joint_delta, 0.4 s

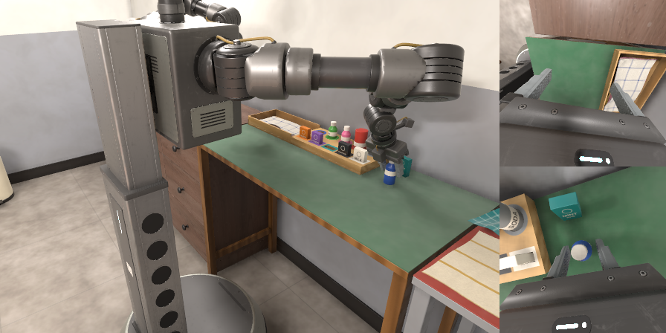R joints 94 53 -117 112 -52 -30 -35, 558 -364 48, 47 -3 -88, -5 -100 0, 48. L joints 121 46 -124 125 -69 11 67, 437 317 167, 0 0 -100, 99 -16 1, 110. Torso joints 709. Base. Camera -369 -887 547, 53 72 -44, 80 -60 -2

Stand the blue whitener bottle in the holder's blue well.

R500500500500500500500496
